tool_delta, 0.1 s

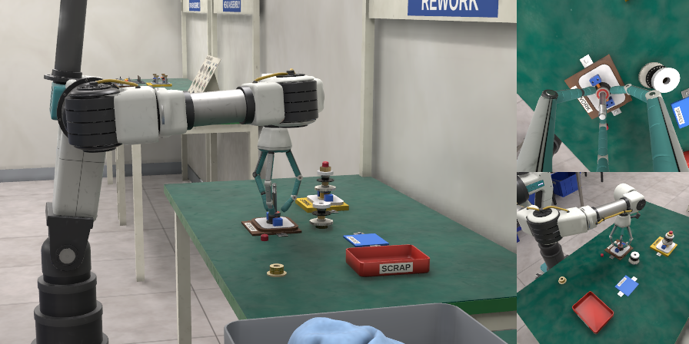R 38 484 2042, 0 100 0, 69 0 -72, 33, tips 0 -22 199, 19 11 198, -20 12 198. Camera 533, 0 19 98, 100 0 0

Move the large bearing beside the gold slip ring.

R499501508500500500505t500496501i503501502m499501501
